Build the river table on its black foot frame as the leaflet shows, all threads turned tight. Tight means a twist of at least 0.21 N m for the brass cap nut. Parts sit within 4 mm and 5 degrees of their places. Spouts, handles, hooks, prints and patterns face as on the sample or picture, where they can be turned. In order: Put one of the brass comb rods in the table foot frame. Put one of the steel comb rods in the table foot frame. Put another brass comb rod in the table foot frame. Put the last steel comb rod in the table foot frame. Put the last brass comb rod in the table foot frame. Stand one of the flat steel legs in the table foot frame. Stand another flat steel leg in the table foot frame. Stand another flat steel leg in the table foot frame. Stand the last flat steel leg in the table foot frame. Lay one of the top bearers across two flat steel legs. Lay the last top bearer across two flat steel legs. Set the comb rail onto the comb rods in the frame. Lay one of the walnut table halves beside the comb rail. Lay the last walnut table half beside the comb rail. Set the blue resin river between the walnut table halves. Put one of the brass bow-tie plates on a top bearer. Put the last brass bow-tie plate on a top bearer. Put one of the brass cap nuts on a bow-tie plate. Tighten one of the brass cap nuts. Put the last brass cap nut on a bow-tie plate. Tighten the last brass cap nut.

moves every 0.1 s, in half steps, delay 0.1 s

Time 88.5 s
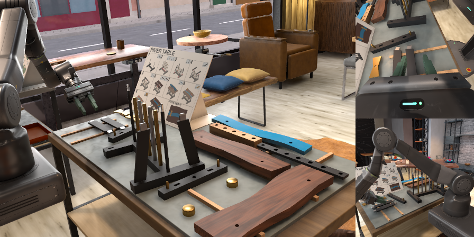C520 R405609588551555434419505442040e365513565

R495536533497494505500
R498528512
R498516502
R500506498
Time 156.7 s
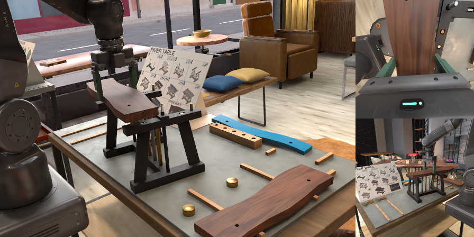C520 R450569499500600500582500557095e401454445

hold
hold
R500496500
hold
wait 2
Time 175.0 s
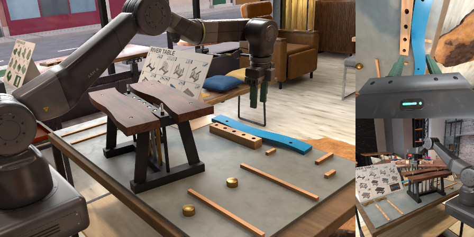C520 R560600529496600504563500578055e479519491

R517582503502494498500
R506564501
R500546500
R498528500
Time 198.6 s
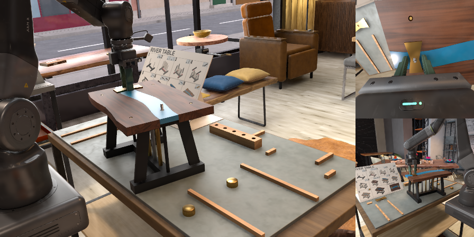C520 R453573532500600500545500411035e410460471

R494464539500508500500
R492480564500518500500
R489496583500528500500
R489510595500538500500
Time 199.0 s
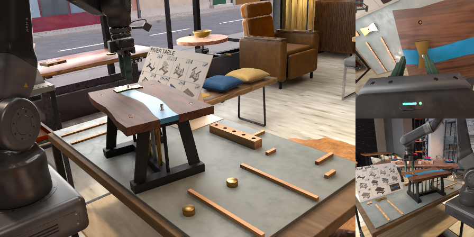C520 R451566543500600500536500407046e410462477

R487520597500546500500
R487528597500548500500
R487530595502548500500
R488536593502548500500
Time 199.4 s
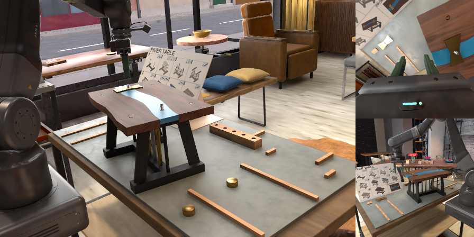C520 R449570563500600499507499400046e411469490

R488542589502550500500
R489552583502550500500
R490560577502548500500
R490570568502548500500
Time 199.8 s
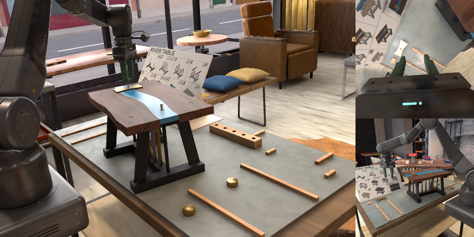C520 R447580583500600499470499405046e412481507

R493578560502550500500
R495586547502548500500
R495590535502544500500
R496588525502534500500
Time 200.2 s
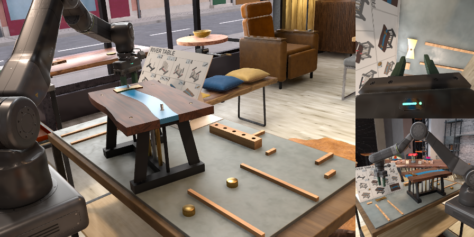C520 R445600598500600499434500425046e413500524

R496580515502524500500
R499564504500514500500
R500546500500506500500
R500530498
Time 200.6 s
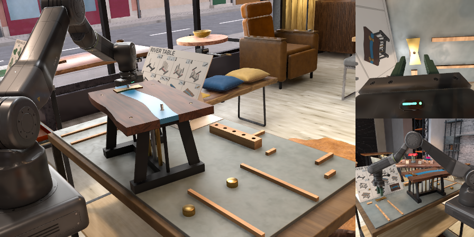C520 R444616601500600499423500436046e414508529

R500516498502500500500
R500506498
hold
hold
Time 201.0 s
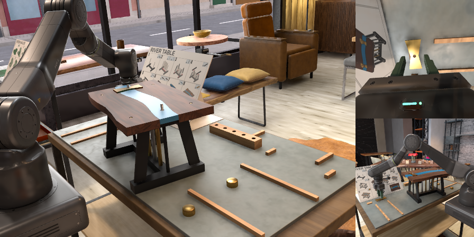C520 R444620601500600500422500437046e414510530

hold
hold
hold
R502496498
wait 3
R499510496
R499520496
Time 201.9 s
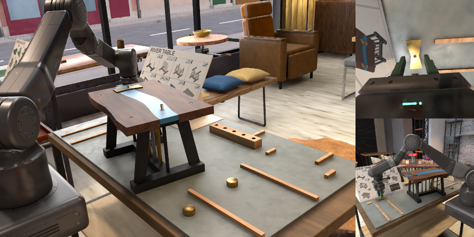C520 R445620602500600500422500437046e414510530

R500522498
R500516498
hold
hold
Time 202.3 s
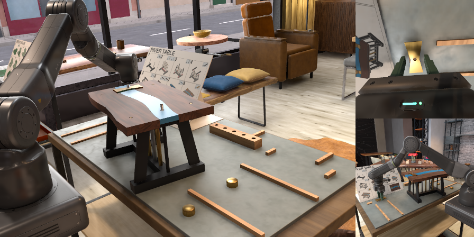C520 R445625601500600500422500437046e414513532

R500498498500500500460
R500498498500500500460
R500498498500500500460
hold
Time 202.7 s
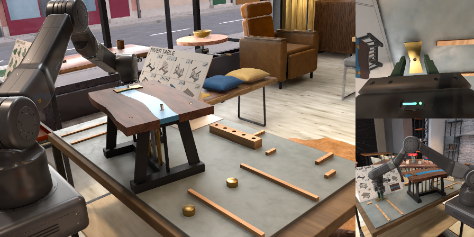C520 R445625601500600500422500437045e414513532

R500498498500500500460
R500498498500500500475
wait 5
R499480496
R499460496
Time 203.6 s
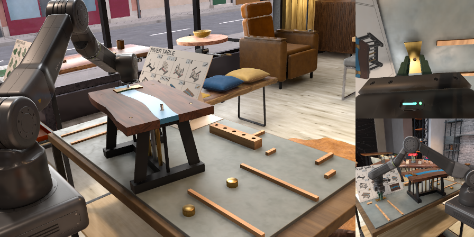C520 R445625601500600500422500437025e414513532

R499434496502502500500
R501416494500506500500
R504400485500512500500
R507396479500520500500
